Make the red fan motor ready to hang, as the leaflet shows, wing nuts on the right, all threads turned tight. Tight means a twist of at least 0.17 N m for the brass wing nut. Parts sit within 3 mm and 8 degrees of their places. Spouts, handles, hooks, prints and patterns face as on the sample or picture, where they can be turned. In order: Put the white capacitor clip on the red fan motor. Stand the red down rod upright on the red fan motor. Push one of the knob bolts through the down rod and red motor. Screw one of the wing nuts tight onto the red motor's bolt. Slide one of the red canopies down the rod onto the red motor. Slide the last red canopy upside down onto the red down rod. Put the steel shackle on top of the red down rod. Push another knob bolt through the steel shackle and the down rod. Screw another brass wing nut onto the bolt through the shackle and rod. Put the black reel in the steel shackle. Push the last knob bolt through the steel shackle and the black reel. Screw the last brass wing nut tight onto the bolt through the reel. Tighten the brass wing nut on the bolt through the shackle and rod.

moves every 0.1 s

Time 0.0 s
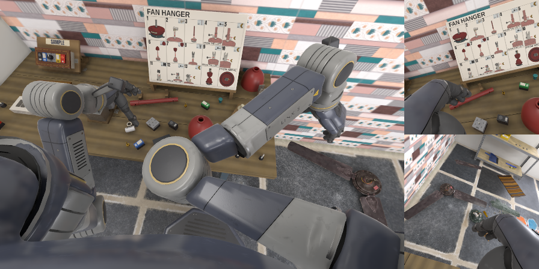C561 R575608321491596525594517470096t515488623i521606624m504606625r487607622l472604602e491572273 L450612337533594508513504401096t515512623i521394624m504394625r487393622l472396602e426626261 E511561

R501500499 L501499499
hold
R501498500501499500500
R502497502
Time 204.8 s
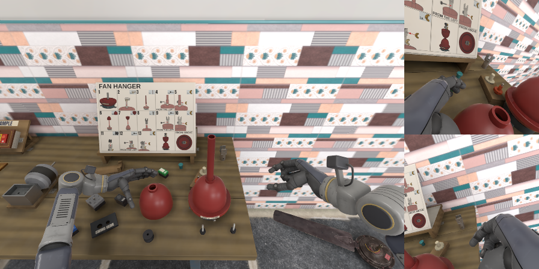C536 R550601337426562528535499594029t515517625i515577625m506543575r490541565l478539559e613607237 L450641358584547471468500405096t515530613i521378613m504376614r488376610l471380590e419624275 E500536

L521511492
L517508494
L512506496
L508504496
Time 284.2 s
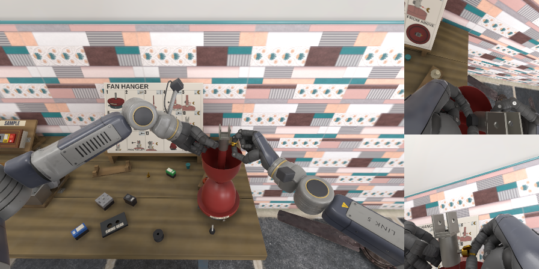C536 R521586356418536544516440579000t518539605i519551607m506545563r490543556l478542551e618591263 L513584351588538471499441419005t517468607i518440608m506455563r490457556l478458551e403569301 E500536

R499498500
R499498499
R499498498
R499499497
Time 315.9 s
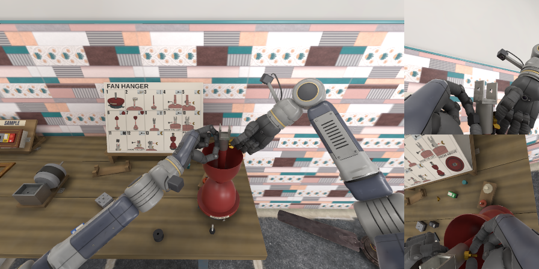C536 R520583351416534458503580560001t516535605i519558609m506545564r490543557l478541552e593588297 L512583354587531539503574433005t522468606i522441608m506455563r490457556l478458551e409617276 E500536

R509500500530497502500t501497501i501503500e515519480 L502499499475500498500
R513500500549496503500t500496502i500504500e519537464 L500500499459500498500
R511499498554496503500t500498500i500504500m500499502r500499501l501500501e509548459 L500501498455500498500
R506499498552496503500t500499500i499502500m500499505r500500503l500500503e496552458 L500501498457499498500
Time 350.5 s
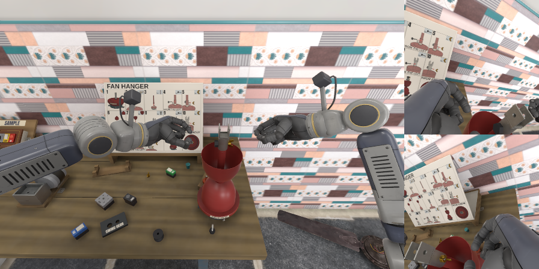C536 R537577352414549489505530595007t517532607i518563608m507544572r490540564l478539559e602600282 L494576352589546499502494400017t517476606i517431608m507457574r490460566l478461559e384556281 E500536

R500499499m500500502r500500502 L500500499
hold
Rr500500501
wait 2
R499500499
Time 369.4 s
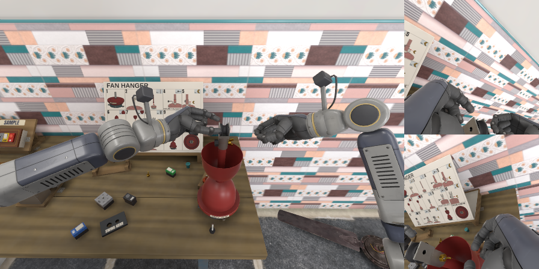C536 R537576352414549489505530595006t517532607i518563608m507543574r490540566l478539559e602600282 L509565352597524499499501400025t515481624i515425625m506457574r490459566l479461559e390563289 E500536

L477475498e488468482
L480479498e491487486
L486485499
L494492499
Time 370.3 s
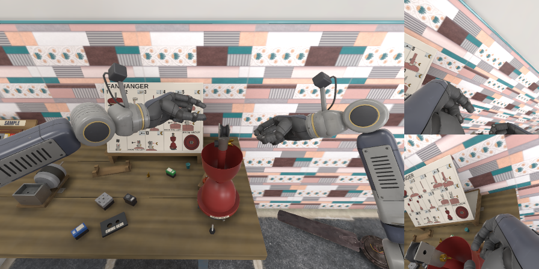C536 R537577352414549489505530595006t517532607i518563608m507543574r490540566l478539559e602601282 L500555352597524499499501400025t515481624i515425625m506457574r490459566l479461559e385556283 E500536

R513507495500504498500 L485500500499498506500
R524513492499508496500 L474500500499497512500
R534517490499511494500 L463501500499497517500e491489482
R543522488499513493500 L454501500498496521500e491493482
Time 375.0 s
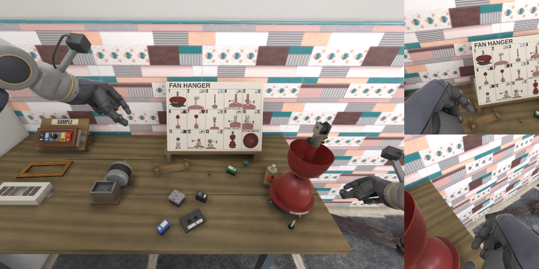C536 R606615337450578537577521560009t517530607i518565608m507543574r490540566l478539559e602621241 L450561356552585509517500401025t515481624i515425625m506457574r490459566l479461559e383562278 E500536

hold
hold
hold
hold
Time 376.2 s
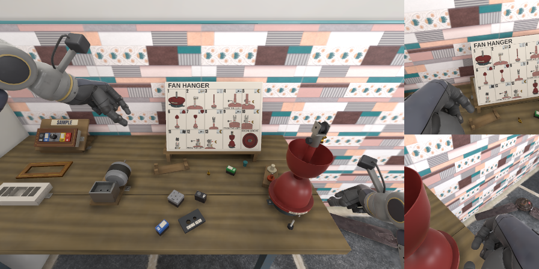C536 R597622333462582542587516547009t517530607i518565608m507543574r490540566l478539559e591628239 L449560356552585509517500401025t515481624i515425625m506457574r490459566l479461559e382562278 E500536

R462527482498519490500e448525491
R464527482498519490500e443521490
R467524484498517491500e436517490
R475517488498512493500e457508492
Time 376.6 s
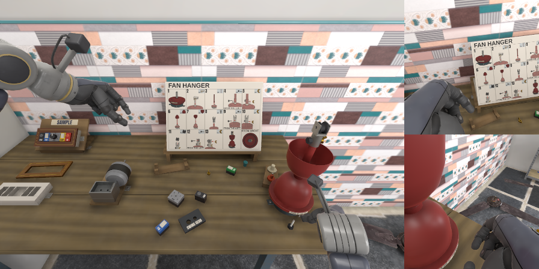C536 R582634326486587547598504521009t517530607i518565608m507543574r490540566l478539559e565638235 L450560356552585509517500401025t515481624i515425625m506457574r490459566l479461559e382562278 E500536

R484511492499508496500e495500495
R494507495499504498500e510498497
hold
R500501499
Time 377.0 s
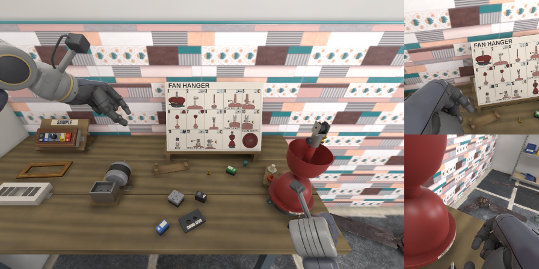C536 R578637324494588547599500514009t517530607i518565608m507543574r490540566l478539559e564637233 L450560356552585509517500401025t515481624i515425625m506457574r490459566l479461559e382562278 E500536

hold
hold
hold
hold
R501501499
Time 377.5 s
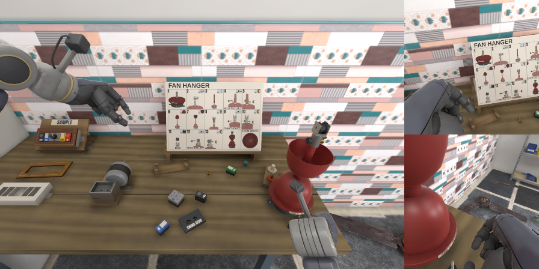C536 R578637325493588546599500514009t517530607i518565608m507543574r490540566l478539559e564638233 L450561356552585509517500401025t515481624i515425625m506457574r490459566l479461559e382562278 E500536

hold
hold
hold
R500506503e507499500
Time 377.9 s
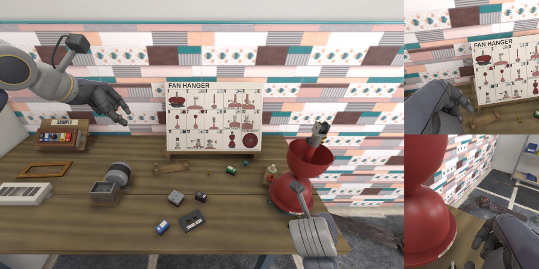C536 R578637325493588546599500514009t517530607i518565608m507543574r490540566l478539559e565637233 L450561356552585509517500401025t515481624i515425625m506457574r490459566l479461559e382562278 E500536

R500514507e517497500
R499521510e524495501
R499525511500501500500e518495502
R499522511e507498502
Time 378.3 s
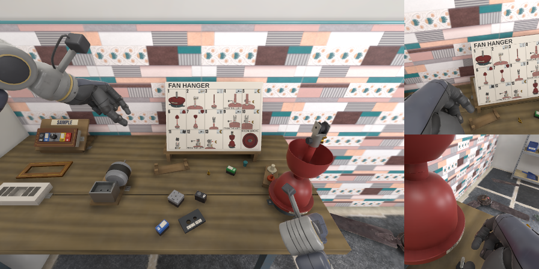C536 R577647330494588546599500513009t517530607i518565608m507543574r490540566l478539559e573636233 L450560356552585509517500401025t515481624i515425625m506457574r490459566l479461559e382562278 E500536

R499517508e500500502
R500512505e497501501
R500509504
hold
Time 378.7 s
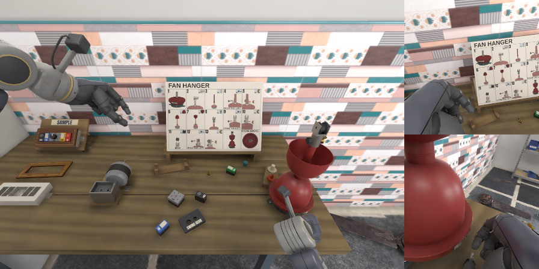C536 R577652332494588546599500513009t517530607i518565608m507543574r490540566l478539559e573636234 L450561356552585509517500401025t515481624i515425625m506457574r490459566l479461559e382562278 E500536

R500501500
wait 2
Rt500504500i500496500
Rt500505500i500495500
hold
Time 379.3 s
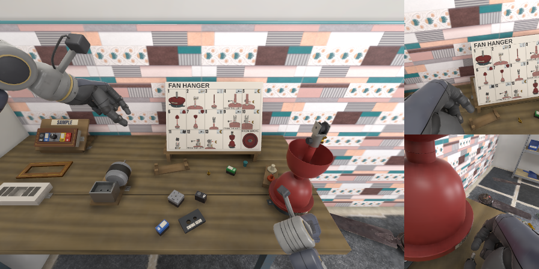C536 R577653333494588546599500513005t517532607i518562608m507543574r490540566l478539559e572636234 L450561356552585509517500401025t515481624i515425625m506457574r490459566l479461559e382562278 E500536

Ri500495500
Rt500501500i500495500
Rt500501500i501495500
Rt500502500i501495500
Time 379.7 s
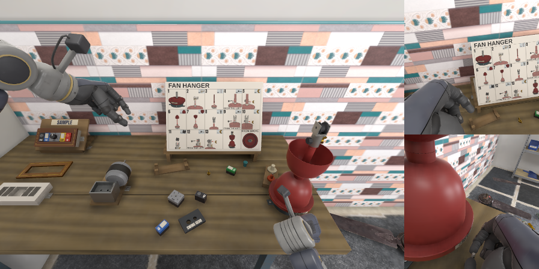C536 R577653333494588546599500513000t517535607i519556608m507543574r490540566l478539559e572636234 L450561356552585509517500401025t515481624i515425625m506457574r490459566l479461559e382562278 E500536

Rt500503500i501495500
Rt500503500
Rt500500499i500499499
Rt500502497i500497497m500500498r500501499l501500499
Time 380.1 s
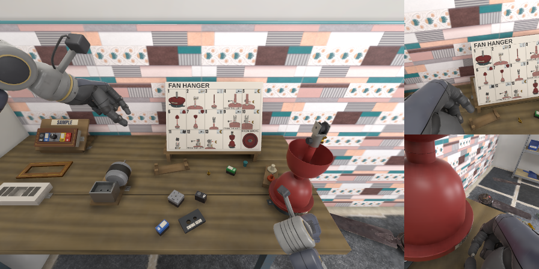C536 R577653333494588546599500513000t517536607i519553609m507543574r490540566l478539559e572636234 L450561356552585509517500401025t515481624i515425625m506457574r490459566l479461559e382562278 E500536

Rt501505496i501495496m500500497r500500497l501500497
Rm500500497
Rt501506498i501495498m500500497r500500497
Rm500500497r500500497l501501497
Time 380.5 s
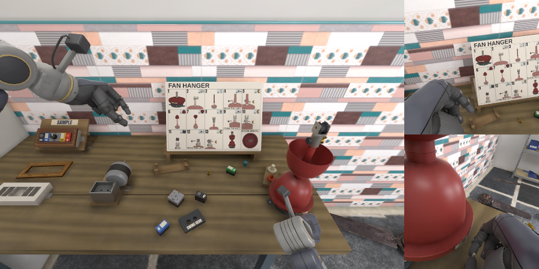C536 R577653333494588546599500513000t517537605i520553607m507544571r490540563l479539557e572636234 L450561356552585509517500401025t515481624i515425625m506457574r490459566l479461559e382562278 E500536

Rm500500497
Rt501504498m500500497r500500497
Rt500502499i500497498m500500497r500500497l500500498
Rm500500497l500501498 Lt500504501i499495501
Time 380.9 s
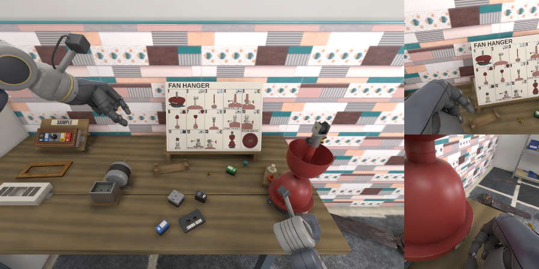C536 R577653333494588546599500513000t517537606i519552608m507544567r491540559l479540553e572636234 L450561356552585509517500401025t515481624i515425625m506457574r490459566l479461559e382562278 E500536

Rm500501498r499501499 Lt500513502i499485502
Rt501503499l500501500 Lt500523501i500476500
Lt500526498i500476497
Rr500502499 Lt500519497i501484497
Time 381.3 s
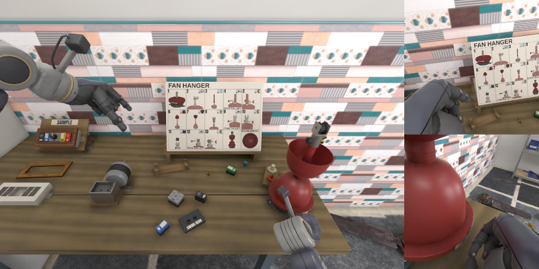C536 R577653333494588546599500513000t517537606i519552607m507545565r490541559l479541553e572636234 L450561356552585509517500401058t515502626i515402626m506457574r490459566l479461559e382562278 E500536

hold
hold
hold
hold
Rt500502499i500498499m500500501r500500501
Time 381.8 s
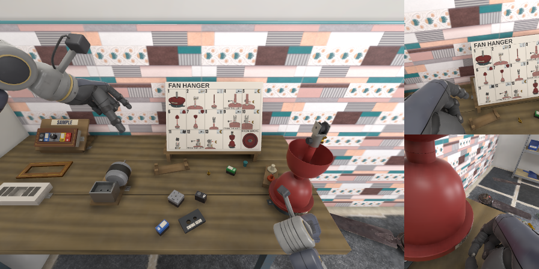C536 R577653333494588546599500513000t517536606i519552607m507545565r490542558l479541553e572636234 L450561356552585509517500401071t515512623i515395624m506457574r490459566l479461559e382562278 E500536

Rl500500501
Rr500499501
Rm500499501
hold
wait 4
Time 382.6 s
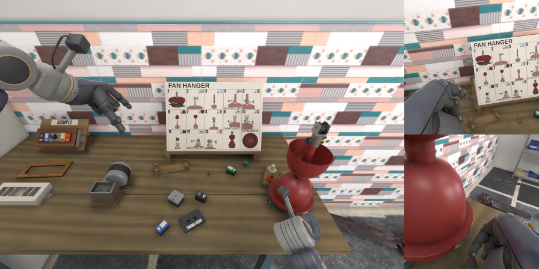C536 R577653333494588546599500513000t517536606i519552608m507544567r490541559l478541554e572636234 L450561356552585509517500401071t515512623i515395624m506457574r490459566l479461559e382562278 E500536

R500496498 L505504499500501498500t500494501i499513502
R500491498 L511509500499502496500t500489501i499518497
R497484499501499501500 L519517501498504492500t500486501i500516496
R492479498503498504500 L527525502498506489500t500488498i500513487
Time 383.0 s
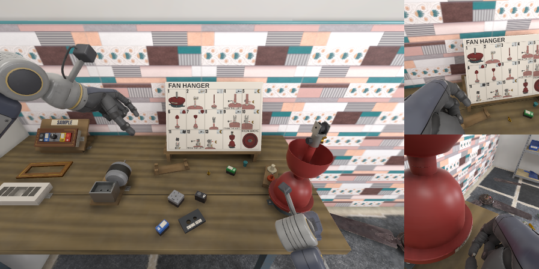C536 R577649333493588547599501514000t517536606i519552608m507544567r490541559l478541554e571636235 L454565356558581505513497401052t515502624i515412622m506457574r490459566l479461559e383568280 E500536

R484474499506497509500 L534533502498508486500t500489491i501512485
R477471501509495513500 L538536502498508484500t501487483i502511488e513542506
R469471505512493517500 L540538502497508484500t501490485i502510495e516542505
R465471510514492521500 L541538503497509484500t501489490i501506499e520544504
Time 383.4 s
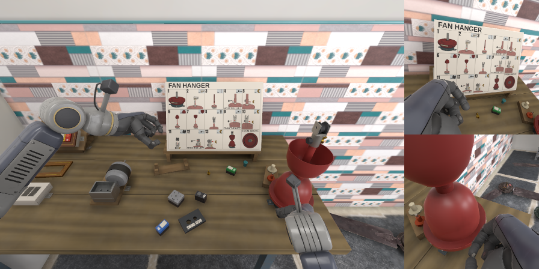C536 R563634335469575558595520524000t517536606i519552608m507544567r490541559l478541554e566637236 L474582357577564492497491400028t516485609i517427608m506457574r490459566l479461559e389586282 E500536

R464473516515491523500t501503499i501497498 L541538503497509483500t500491497i500502500e524544503
R464474521516490523500i501496498 L541539503497509483500t500498499i500502499r500500499e527543501
R466475524516491523500t501504499m500501499r500501499l500500499 L541539503497508484500t500499499i500501500r500501500e530540500
R467477525515491523500t501505498i501495497m500501498r500501498l500500498 L541538503497508484500t500498499e533537500
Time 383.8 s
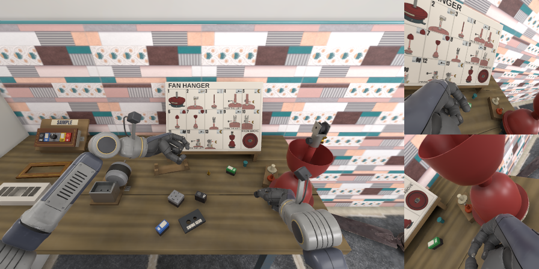C536 R548624343442549566581541542000t518536606i519552607m507544566r490542559l478541554e567637238 L490597358587545480483488402022t516480607i517430607m506457574r490460566l479461559e401604283 E500536

R467480524515491523500 L541539503497508484500e536534501
R468482522516491523500t501506498i501494497m500501498r499501498l500501498 L541538503498508484500e538529501
R471485518514492521500m500500498 L537534503498507485500i500503499r500499499e536522502
R475488513512493518500 L530529502498506487500t501498500i500501500r500499500
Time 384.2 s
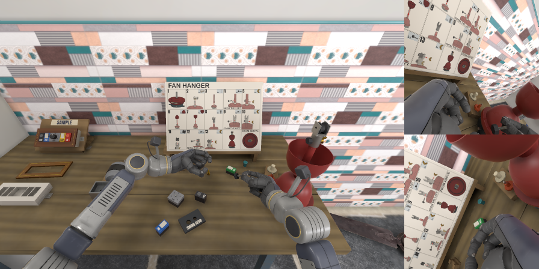C536 R532613354422507562556554563000t518537606i520552608m507545563r490543556l478542551e567637239 L509614359592519465467490406018t516477606i517431607m506457574r490460566l479461559e417617283 E500536

R482492508509495513500 L521521501499505491500i501502499r500499499
R489496504506497508500 L514512500499503495500i500499500r500500501
R495499501t500505498i500495497r500500499 L506504499
R499500500501500501500t500503499i499497498 L501501499
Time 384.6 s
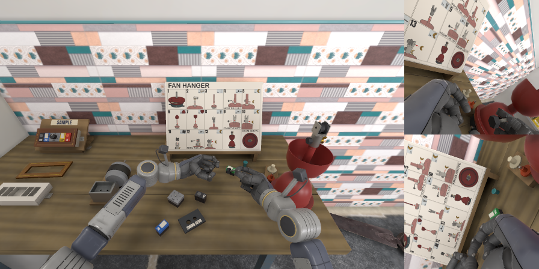C536 R528611356419495559547554570000t517537606i520552608m507545563r489543556l478542551e565638238 L515619359591512461462491408016t517475606i517431607m506457574r490460567l479461560e424620284 E500536

Rt501502499m500500502r500500501l501499501
R500500499i501498499r500499502l501499502 L500499499
Rm500500503r500499503 L501499499499500500500r500500499
Rl501499502 L503499497494502499500
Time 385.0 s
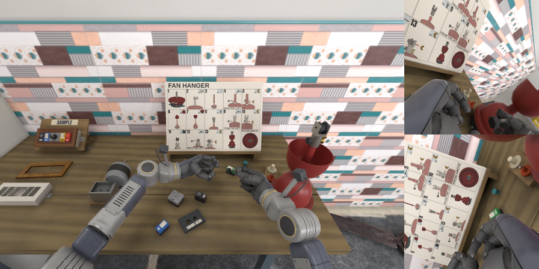C536 R528611356420494559547554570000t518536607i520552608m507545565r490542558l478541553e565638238 L515619359591511461462490408016t517475606i517431607m506457574r490460566l479461560e424620285 E500536

L507499495487504499500
L512498494481505499500
L515498492479506499500
L516496492485504500500
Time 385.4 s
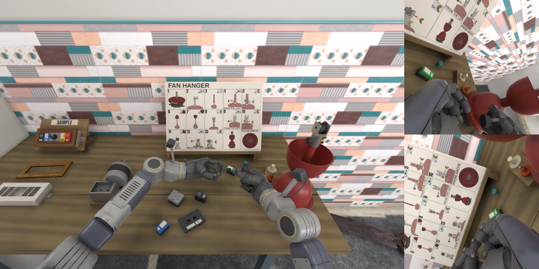C536 R528611356420494559547554570000t518536607i520552608m507545566r490542559l479540554e565638238 L520618356588498453455466418016t517475606i517431607m506457574r490460566l479461560e426617289 E500536

L515493494493502500500e502494508
L511493495
L508495496499500500500
L505497497
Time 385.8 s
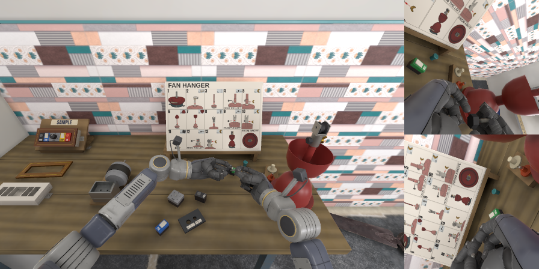C536 R528611356420494559547554570000t518536607i520552608m507545566r490542559l479540554e565638238 L525615355588496452454462420016t517475606i517431607m506457574r490460566l479461560e426615291 E500536

hold
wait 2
Lt500495500i500504500
hold
Li500504500
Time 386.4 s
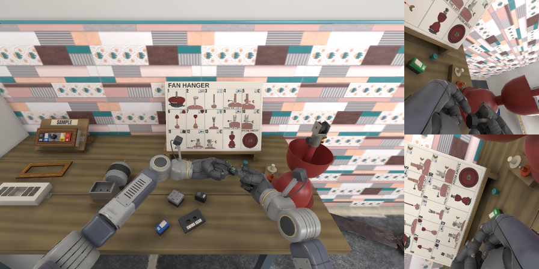C536 R528611356420494559547554570000t518536607i520552608m507545566r490542559l479540554e565638238 L525615354588496452454462419012t517472606i517433607m506457574r490460566l479461560e426615291 E500536

Li500504500
Li500504500
Lt500499500i500505500
Lt500498500i500505500
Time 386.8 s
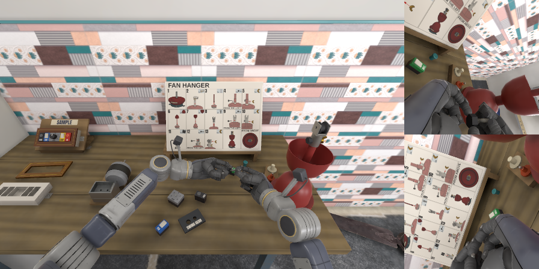C536 R528611356420494559547554570000t518536607i520552608m507545566r490542559l479540554e565638238 L525615354588496452454462419008t517470606i518437608m506457574r490460566l479461560e426615291 E500536

Lt500497500i500505500
Lt500499499i500502499
Lt501492496i501508495m500500498r500500498l500499498
Lt502486493i503513492m500500497r500500497l500500497
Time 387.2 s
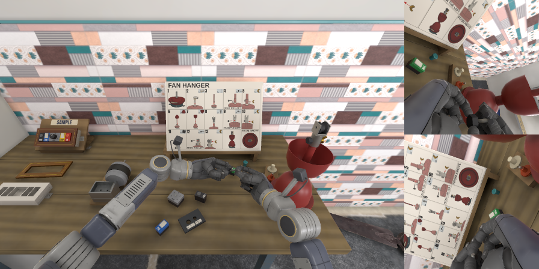C536 R528611356420494559547554570000t518536607i520552608m507545566r490542559l479540554e565638238 L525615355588496452454462419006t517469606i518439608m506457574r490460566l479461559e426615291 E500536

Lt502484492i503515491m500500497
Lt502483492i503516491m500500497r500500497l501500497
Lm500500497r500500497
Li501517490m500500497l501499498
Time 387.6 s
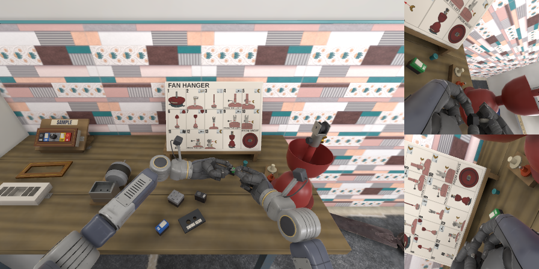C536 R528611356420494559547554570000t518536607i520552608m507545566r490542559l479540554e565638238 L525615355588496452454462419004t518467606i520439608m506457570r490460562l479461556e426615291 E500536

Lm500500497r500500497l500500498
hold
Rt500502499i500499499 Lm500500497r500499497l500500498
Rt499500500i500499500
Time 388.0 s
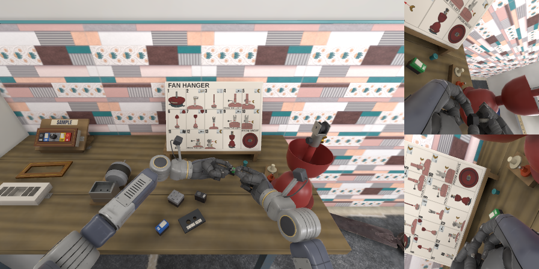C536 R528611356420494559547554570000t518536607i520552608m507545566r490542559l479540554e565638238 L525615355588496452454462419004t518467606i520439608m506457566r491460559l479460553e426615291 E500536

Rt500498500i500502500 L500499499
Rt500497500i500503500 Lt502484491m500499498r499499498l500499499
Rt501496500i500504500
Rt500493501i499509500m500500502r500500502l500500502
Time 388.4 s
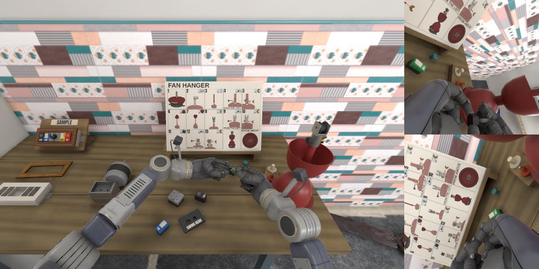C536 R528611356420494559547554570001t518533607i520555608m507545566r490542559l479540554e565638238 L525615355588496452454462419005t518467606i520439608m506456564r490459557l479459552e426615291 E500536

Rt500496500m500499505
Rt499500500i498506500m499500505 Lm500499499r500498499l500499499
Ri499502500m499499505r500500502l500500502
Rm500500504
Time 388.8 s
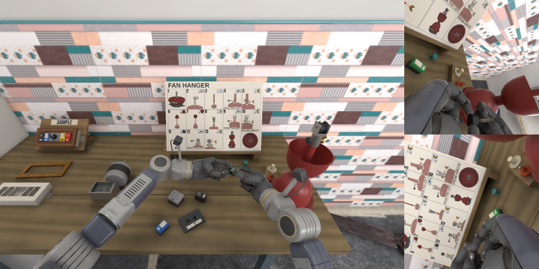C536 R528611356420494559547554570008t518530607i518563608m506544571r490542561l478540556e565638238 L525615355588496452454463419005t518467606i520439608m506455563r490458556l478459551e426615291 E500536

Rm500500502r500500502
Rm500500501r500500502l500500502
R504498496m500500501r500500502
R512497492
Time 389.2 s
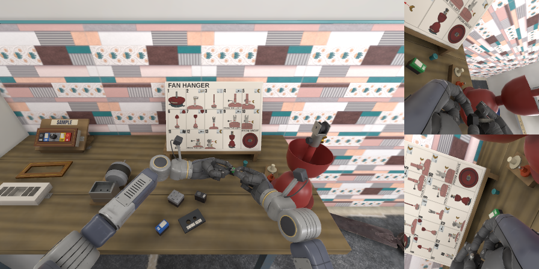C536 R528611355420494559547554570007t517531607i518563608m506544574r490542564l478540558e565638238 L525615355588496452454462419005t518467606i520439608m506455562r490457556l478458551e426615291 E500536

R518495489r500499501
R520494488r500499501l501499501
R515496491
Rr500499501
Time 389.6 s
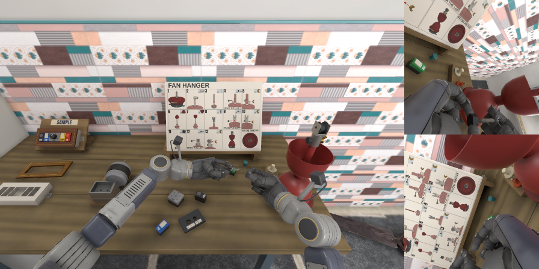C536 R536609352420494559547554570007t517531607i518563608m506544574r490541565l478539559e558638235 L525615355588496452454463419005t518467606i520439608m506455562r490457556l478458551e426615291 E500536

R501499498
hold
hold
R500500499
B500501500
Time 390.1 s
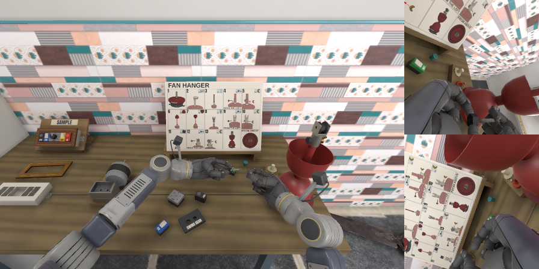C536 R536609351420494559547554570007t517531607i518563608m506544574r490540566l479539559e558638235 L525615355588496452454462419005t518467606i520439608m506455562r490457556l478458551e426615291 E500536

B501508500
B504520500
B507534500
B509546500
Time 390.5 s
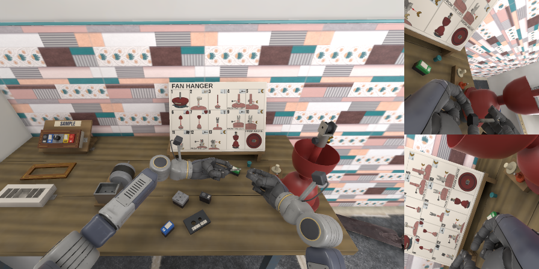C536 R535609352420494559547554570007t517531607i518563608m506544574r490540566l479539559e556638236 L524615355588496452454462419005t518467606i520439608m506455562r490457556l478458551e424615291 E500536

B510554500
B510557500
B510556500
B509551500
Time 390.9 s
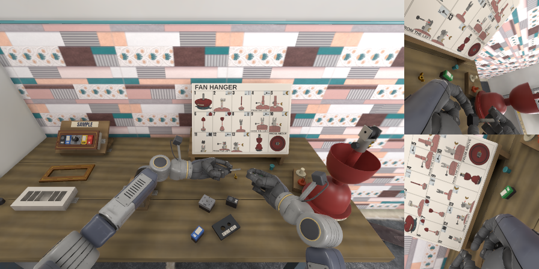C536 R536609351420495559547554570007t517531607i518563608m506544574r490540566l479539559e555638235 L525615355588496452454462419005t518467606i520439608m506455562r490457556l478458551e424615291 E500536

B508543500
B506531500
B503517500
hold
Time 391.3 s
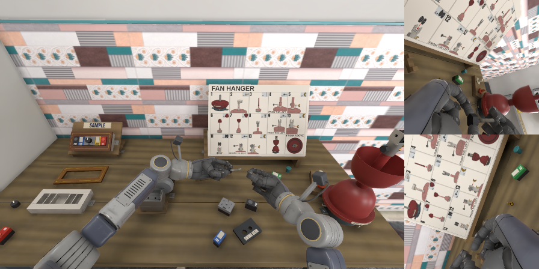C536 R537609351420495559548554570007t517531607i518563608m506544574r490540566l479539559e560638234 L526615354588495452454463419005t518467606i520439608m506455562r490457556l478458551e428615290 E500536

hold
hold
hold
hold
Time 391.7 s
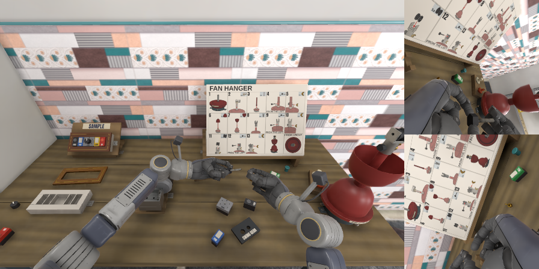C536 R536609351420494559547554570007t517531607i518563608m506544574r490540566l479539559e557638235 L525615355588496452454462419005t518467606i520439608m506455562r490457556l478458551e426615291 E500536

hold
hold
Lt503484492i502517489
hold
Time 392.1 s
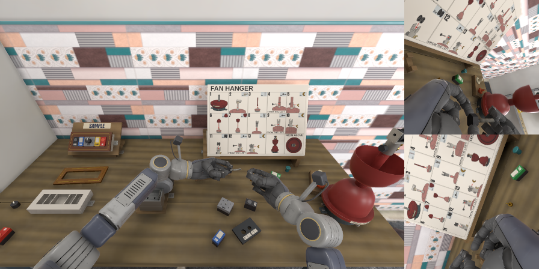C536 R536609351420494559547554570007t517531607i518563608m506544574r490540566l479539559e558638235 L525615355588496452454462419005t518467606i519439608m506455562r490457556l478458551e426615291 E500536

hold
R500501500502498497500
R502503502504496494500
R504505505506493489500
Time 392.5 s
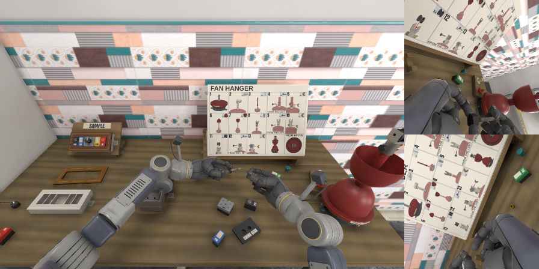C536 R537610352418496557548550573007t517531607i518563608m506544574r490540566l479539559e561638235 L525615355588496452454463419005t519467607i519440608m506455562r490457556l478458551e427615291 E500536

R506507507509490484500
R507509509511487480500
R507510511513485478500
R507510512514485477500e551476517
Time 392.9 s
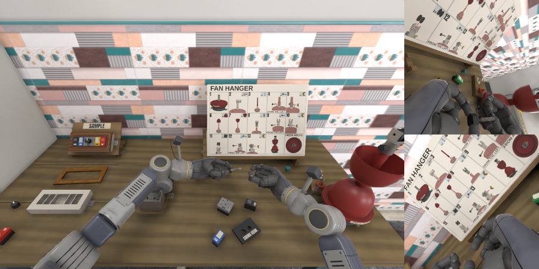C536 R539614356410514541543523587007t517531607i518563608m506544574r490540566l479539559e583632240 L525615355588496452454462419005t519467607i519440608m506455562r490457556l478458551e426615291 E500536

R508510512514485476500e542476519
R507510511514485476500e531479521
R505509511514485476500
R505509511514485476500
